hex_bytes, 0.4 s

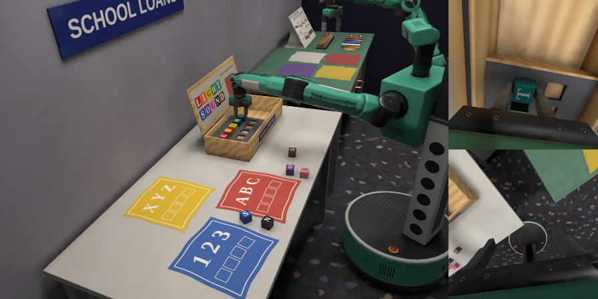R 538 529 2037, 0 100 0, 77 0 63, 110. L 29 875 1767, 0 100 0, 91 0 -41, 42. Base. Camera 961, -4 52 86, 100 7 0

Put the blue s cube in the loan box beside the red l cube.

80080080080080080000080780A5EA8008008009E4800800800
